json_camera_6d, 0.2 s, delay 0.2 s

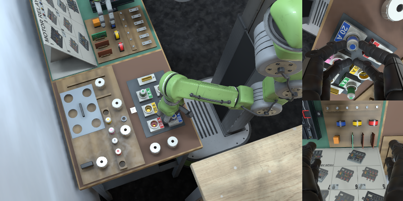R -185 -354 1276, -1 37 93, 33 88 -35, 126, tips 18 -74 147, 18 74 147, -18 74 147, -18 -74 147. L 70 48 1277, -1 37 93, -65 70 -29, 17, tips 19 16 146, 18 -17 146, -18 -8 144, -18 8 144. Base. Camera 1261, 1 -37 -93
{"right": {"position": [-0.185, -0.354, 1.276], "rotation": [0.944, -0.302, 0.133, 0.330, 0.878, -0.347], "gripper": 0.126, "thumb": [0.018, -0.074, 0.147], "index": [0.018, 0.074, 0.147], "middle": [-0.018, 0.074, 0.147], "ring": [-0.018, -0.074, 0.147]}, "left": {"position": [0.070, 0.048, 1.277], "rotation": [0.758, 0.607, -0.238, -0.652, 0.701, -0.288], "gripper": 0.017, "thumb": [0.019, 0.016, 0.146], "index": [0.018, -0.017, 0.146], "middle": [-0.018, -0.008, 0.144], "ring": [-0.018, 0.008, 0.144]}, "base": [0.000, 0.000, 0.000]}

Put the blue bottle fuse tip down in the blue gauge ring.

{"right": {"position": [-0.185, -0.354, 1.276], "rotation": [0.944, -0.302, 0.133, 0.330, 0.878, -0.347], "gripper": 0.126, "thumb": [0.018, -0.074, 0.147], "index": [0.018, 0.074, 0.147], "middle": [-0.018, 0.074, 0.147], "ring": [-0.018, -0.074, 0.147]}, "left": {"position": [0.070, 0.048, 1.277], "rotation": [0.758, 0.607, -0.238, -0.652, 0.701, -0.288], "gripper": 0.023, "thumb": [0.019, 0.020, 0.146], "index": [0.018, -0.021, 0.146], "middle": [-0.018, -0.011, 0.144], "ring": [-0.018, 0.012, 0.144]}, "base": [0.000, 0.000, 0.000]}
